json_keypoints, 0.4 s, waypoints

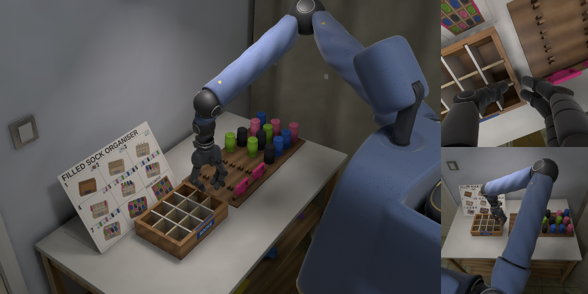R 693 25 894, 1 -7 -100, -23 -97 6, 24, tips 0 -24 177, 15 22 178, -15 23 178. Base. Camera -331 873 1960, 62 -55 -56, -66 -75 0
{"arm": {"points": [692.2, 32.5, 1014.1, 697.9, 45.7, 893.0, 687.7, 3.4, 895.8], "thumb": [0.0, -23.8, 176.5], "index": [15.2, 22.0, 177.7], "middle": [-15.2, 22.5, 178.2]}, "base": [0.0, 0.0, 0.000]}

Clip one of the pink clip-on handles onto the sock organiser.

{"arm": {"points": [684.1, -31.0, 1014.6, 698.0, -19.7, 893.9, 668.9, -52.4, 895.5], "thumb": [0.0, -24.1, 176.4], "index": [15.2, 21.7, 177.8], "middle": [-15.2, 22.2, 178.1]}}
